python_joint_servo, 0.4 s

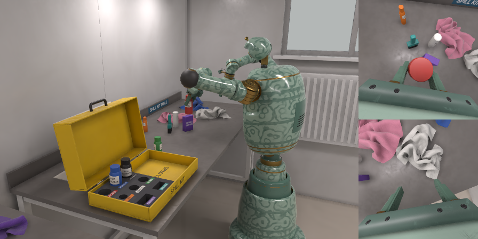R joints 132 47 -112 128 -113 90 -129, 439 -185 195, 26 0 -97, 0 -100 0, 80. L joints 126 53 -106 134 104 -94 111, 465 202 207, 50 0 -87, 1 -100 0, 47. Torso joints 286. Base. Camera -592 1704 667, 58 -76 -30, -80 -60 -1
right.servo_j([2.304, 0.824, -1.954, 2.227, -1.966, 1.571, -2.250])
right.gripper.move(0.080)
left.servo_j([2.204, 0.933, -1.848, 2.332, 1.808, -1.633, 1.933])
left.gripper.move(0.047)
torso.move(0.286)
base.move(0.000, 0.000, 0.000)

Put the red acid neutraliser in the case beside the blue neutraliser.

right.servo_j([2.305, 0.826, -1.954, 2.230, -1.967, 1.571, -2.249])
left.servo_j([2.206, 0.931, -1.848, 2.334, 1.810, -1.635, 1.937])
left.gripper.move(0.031)
base.move(-0.039, 0.079, 0.109)
